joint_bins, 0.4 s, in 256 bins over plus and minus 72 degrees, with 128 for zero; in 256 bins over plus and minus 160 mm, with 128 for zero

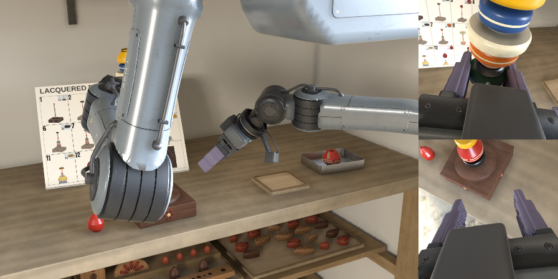R joints -3 13 -37 106 -8 -49 14, 440 12 154, 57 42 -71, 59 -81 -1, 72. L joints -10 16 -4 113 -22 -22 19, 546 173 295, 88 -40 -26, -41 -91 0, 48. Torso joints 577. Base. Camera -583 509 566, 86 -41 -30, -43 -90 -2

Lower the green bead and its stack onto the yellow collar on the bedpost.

128 128 128 129 128 128 128 194 130 120 119 126 137 123 118 103 128 128 128 128
